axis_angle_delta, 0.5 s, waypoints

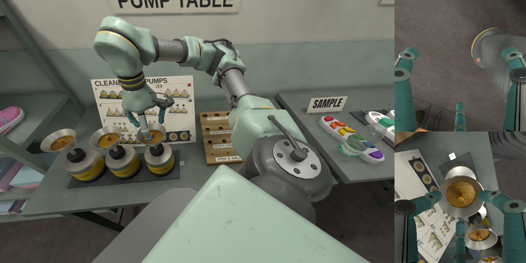R 405 -212 229, 0 0 -100, 13 99 0, 71, tips 0 -43 148, 38 22 147, -38 22 147. L 302 383 188, 0 0 -100, 33 -95 0, 142, tips 0 82 147, 71 -41 147, -71 -41 147. Base. Head -50 48. Camera 76 -60 568, 43 -52 -74, -77 -64 0

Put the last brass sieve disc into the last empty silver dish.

right position: -0.1 0.1 6.4; rotation: -0.87 0.37 0.32 0.1; gripper: 6.1; thumb: 0.0 0.5 -0.1; index: -0.5 -0.3 -0.1; middle: 0.5 -0.3 0.0
left position: -0.1 0.0 0.0
base: 0.0 0.0 0.0
